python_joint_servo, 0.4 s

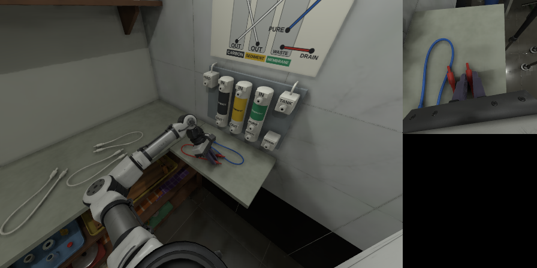R joints -36 72 81 103 -107 -88 67, 641 -220 16, -39 -42 -82, -72 69 -1, 13. Torso joints 576. Base. Head -19 41. Camera 250 -27 555, 72 -24 -66, -32 -95 0
arm.servo_j([-0.631, 1.261, 1.415, 1.790, -1.867, -1.544, 1.177])
arm.gripper.move(0.013)
torso.move(0.576)
base.move(0.000, 0.000, 0.000)
head.move(-0.324, 0.716)

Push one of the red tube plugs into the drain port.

arm.servo_j([-0.629, 1.271, 1.399, 1.797, -1.876, -1.549, 1.156])
arm.gripper.move(0.000)
head.move(-0.326, 0.717)
